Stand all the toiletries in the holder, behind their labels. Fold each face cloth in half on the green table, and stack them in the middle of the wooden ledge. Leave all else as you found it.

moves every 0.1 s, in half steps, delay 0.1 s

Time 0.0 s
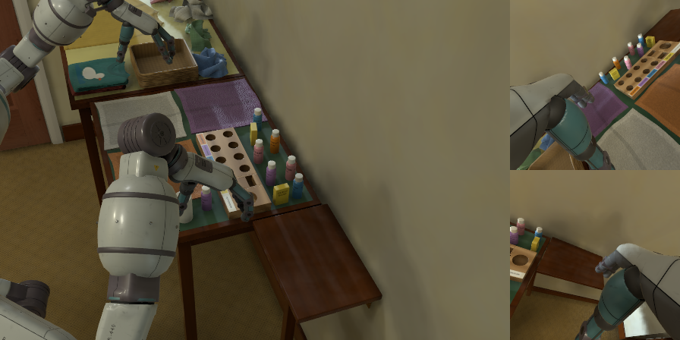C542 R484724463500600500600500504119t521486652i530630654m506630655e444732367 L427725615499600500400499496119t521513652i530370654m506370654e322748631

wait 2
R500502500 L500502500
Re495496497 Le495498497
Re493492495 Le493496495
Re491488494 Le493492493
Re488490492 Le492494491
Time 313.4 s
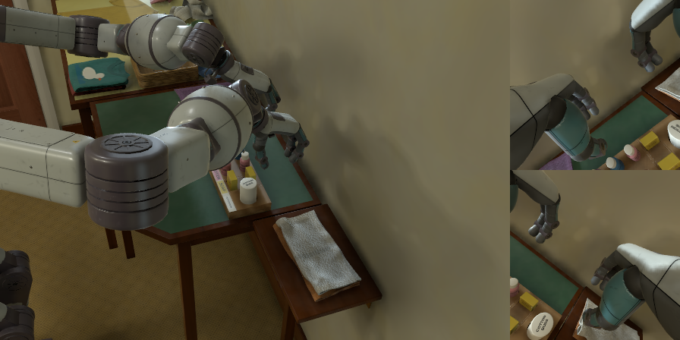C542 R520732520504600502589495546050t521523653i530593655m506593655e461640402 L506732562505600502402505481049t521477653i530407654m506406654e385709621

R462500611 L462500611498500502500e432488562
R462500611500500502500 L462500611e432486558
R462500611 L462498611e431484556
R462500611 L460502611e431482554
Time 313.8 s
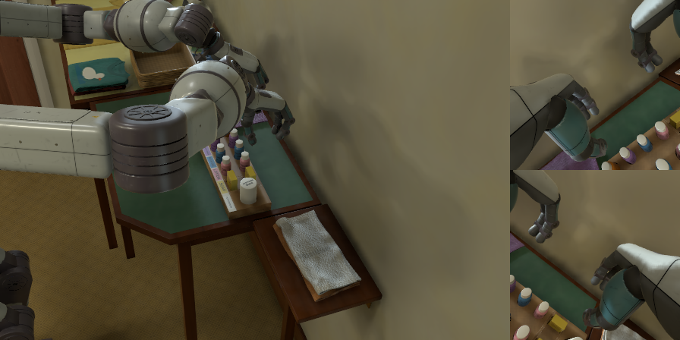C542 R514732540503600502589496545050t521523653i530593655m506593655e465640416 L499732582504600501402504481049t521477653i530407654m506406654e375708630

R460500609498500500500e513504601 L460500611500500502500
R462498611e508502604 L462498611
R460498611500500500500e504502605 L462498611498498502500
R462500611e499506602 L462500611
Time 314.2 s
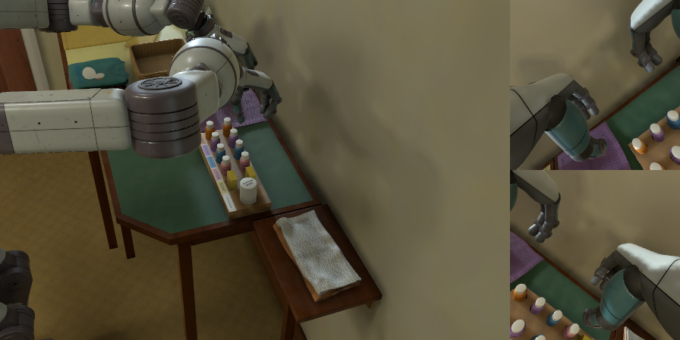C542 R505732565503600501589497545050t521523653i530593655m506593655e468641442 L491732607503600501402503481049t521477653i530407654m506406654e358702643

R462504609500500500500e496510605 L460502611
R462498611e490508606 L463498613
R460500611500500502500e486510607 L463500613
R462506611e481516605 L462506611500500502500
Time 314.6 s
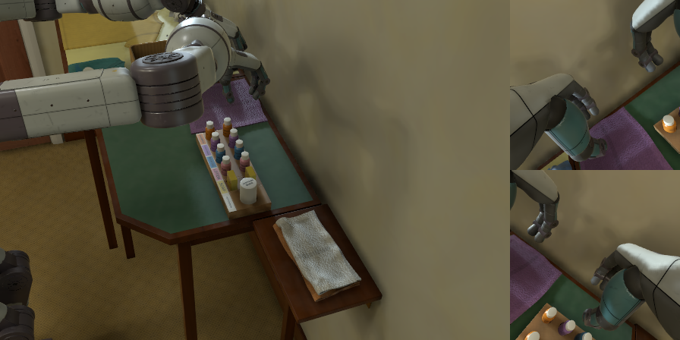C542 R498732584502600501589498545050t521523653i530593655m506593655e467642458 L484732626502600501402502481049t521477653i530407654m506406654e348699648

R464518609e477524604 L464518609
R470538599500498500500e474536599 L470538599498500502500
R476564586498498502500e472550589 L478562588498498502500
R487590561498498502500e475564570 L488590563499498504500
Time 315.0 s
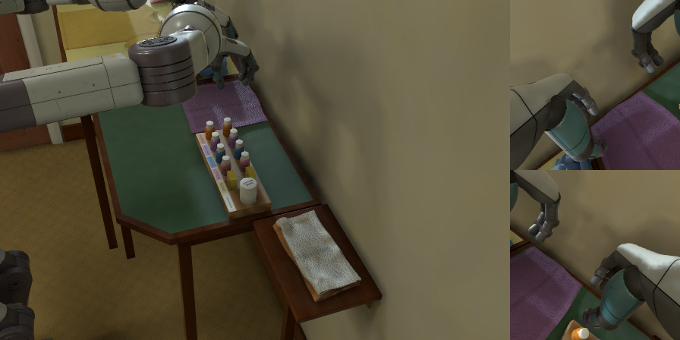C542 R491739607500600500589500546050t521523653i530593655m506593655e461650483 L477739649500600500402500481049t521477653i530407654m506406654e337696652

R493606540501498504500e479570551 L496604544499496504500
R500608520e482570534 L500606522
R502600510e485580519 L502598512
R501586506e487594505 L501584506502500500500
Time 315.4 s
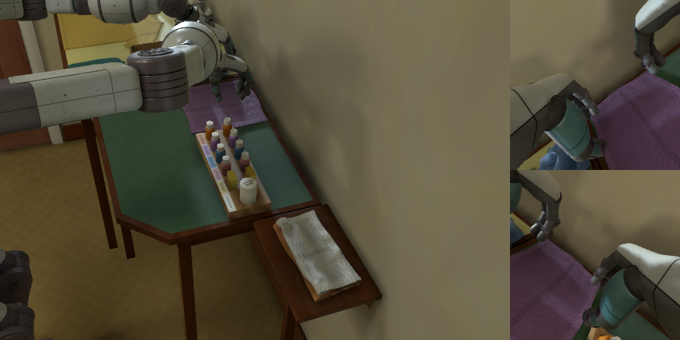C542 R490757613498600499588502547050t521523653i530593655m506593655e458660491 L476757655498600499402498479049t521477653i530407654m506406654e337700650

R500576502e488600492 L499574504
R500564500e487578496 L500560502
R502550498500500498500e489558496 L500548500
R500534500e489544498 L500532500
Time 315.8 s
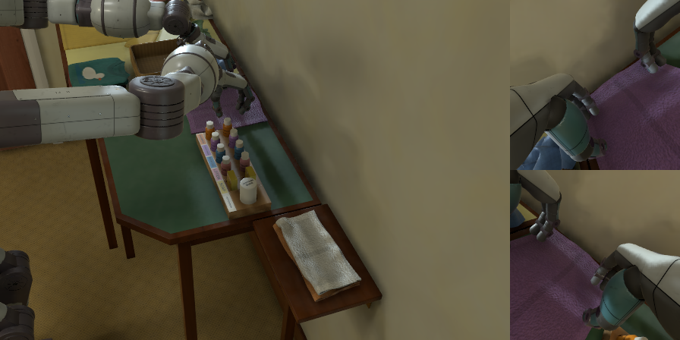C542 R490771614498600500588502547050t521523653i530593655m506593655e455677492 L476771656498600499402498479049t521477653i530407654m506406654e338705648

R500524498500500500500e493538495 L498524500
R502510500
L500502500
hold
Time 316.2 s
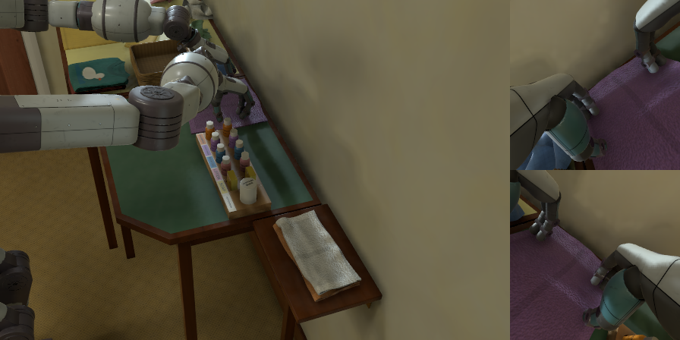C542 R490775614498600499588502547050t521523653i530593655m506593655e454684491 L476775656498600499402498479049t521477653i530407654m506406654e338707647

hold
hold
L500502500
R500502500
R500504500 L500504500
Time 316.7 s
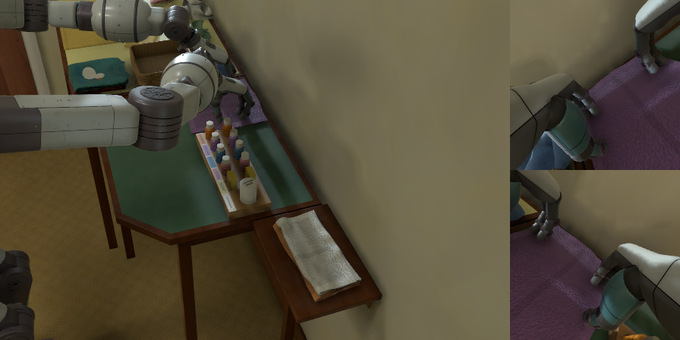C542 R490775614498600500588502547050t521523653i530593655m506593655e454684491 L476775656498600499402498479049t521477653i530407654m506406654e338707647

R498506498 L500506500
R498508498 L500508500
Re495518497 L500506500
R500506500e493526495 L500504500
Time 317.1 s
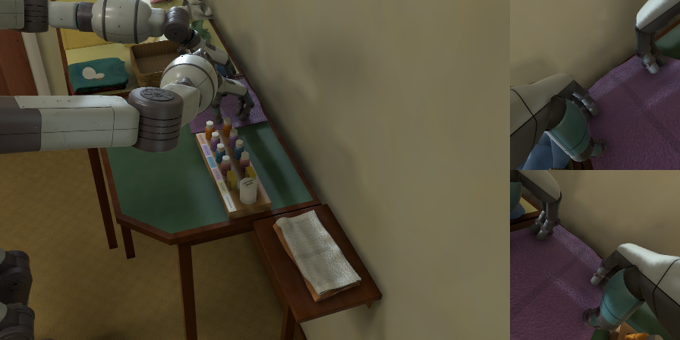C542 R490776613498600499588502547050t521523653i530593655m506593655e454685491 L476776656498600499402498479049t521477653i530407654m506406654e338708646

Re495524495
L500502500
hold
hold
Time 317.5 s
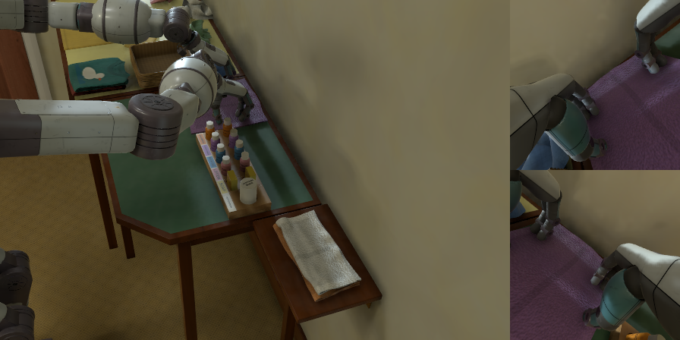C542 R490777613498600500588502547050t521523653i530593655m506593655e453689490 L476776656498600499402498479049t521477653i530407654m506406654e338708646

hold
R498502498t500504500i500497500m500496500 L498502500t500497500i500503500m500503500
R496502499t500506500i500495500m500494500 L496502499t500496500i500504500m500504500
R495502497 L494502499t500496500i500504500
R493500497t500505500i500495500m500494500 L492502500t500496500i500504500m500504500
R493502495t500504500i500495500m500494500 L492502500t500497500i500505500m500504500
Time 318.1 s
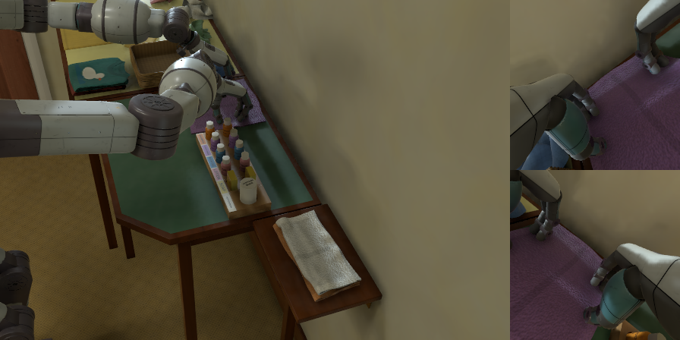C542 R489777613498600500588502547042t521528653i530590655m506589655e453689490 L476777656498600499402498479044t521474653i530410654m506409654e337708647

R495502497t500504500i500495500m500494500 L492502500t500497500m500504500
R495502497t500504500i500494500m500494499 L492502500t500497500i500505500m500505500
R495500497t500505500i500494500m500493499 L492502500t500497500i500505500m500505500
R493502495t500505500i500494500m500493500 L492502500t500497500i500505500
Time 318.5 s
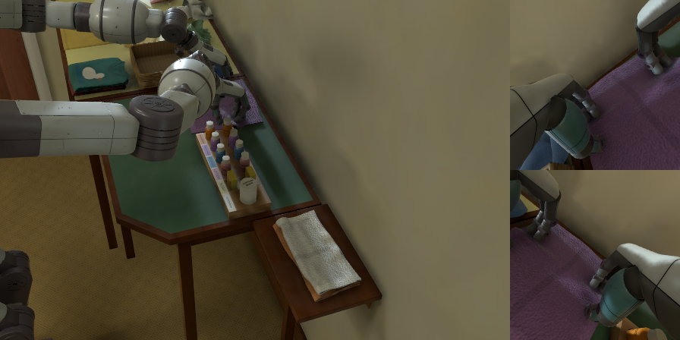C542 R488777613498600500588502547032t522532654i530586655m506583655e453689489 L474777656499600500402498479036t522470653i530414655m506412654e336707647

R493502495t500505500i500493500m500494500 L492502500498500502500t500497500i500506500m499505500
R493502497498500502500t500505500i500493500m500494500 L492502500i500506500m499505500
R493502497t499505500i500493499m500498499 L494502499t500497501i500506500m500505500
R493502497499500504500t499505500i500492499 L494502499499500504500t500497500i500507499m500506499
